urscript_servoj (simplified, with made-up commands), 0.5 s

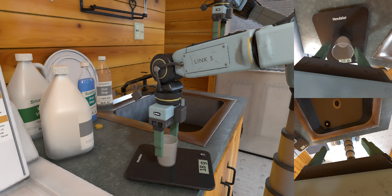R joints 116 12 -85 95 -64 98 -94, 356 14 356, 0 0 -100, 0 -100 0, 110. L joints 44 88 -59 100 86 -77 13, 343 526 69, -1 0 -100, 0 -100 0, 74. Torso joints 384. Camera 133 959 337, 52 -81 -27, -84 -54 0
right: servoj([2.0245, 0.2058, -1.4809, 1.6495, -1.1091, 1.7063, -1.6456])
right: rq_move(0)
left: servoj([0.7690, 1.5322, -1.0226, 1.7513, 1.4958, -1.3355, 0.2201])
left: rq_move(82)
set_torso([0.384])

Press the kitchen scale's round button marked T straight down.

left: servoj([0.8169, 1.5977, -0.9619, 1.8478, 1.5483, -1.4344, 0.2577])
